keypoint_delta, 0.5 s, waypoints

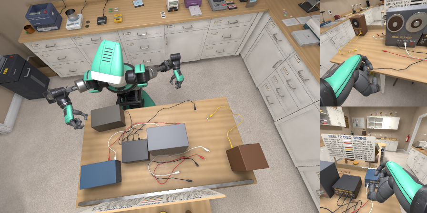R -470 769 264, 61 77 -21, -2 -25 -97, 17, tips 17 24 107, 17 69 108, 7 43 74, -10 40 66, -21 39 60. L 57 963 625, -36 88 -31, -65 -1 76, 15, tips 17 -26 106, 17 -68 108, 6 -43 74, -10 -40 66, -21 -39 60. Base. Camera 1110, -5 90 43, 100 5 0

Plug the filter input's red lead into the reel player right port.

R473606555484511541474530531t500500500i500500500m500500500r500500500l500500500 L500500500498501504503501497t499500500i500500500m500500500r500500500l500500500 B500500500
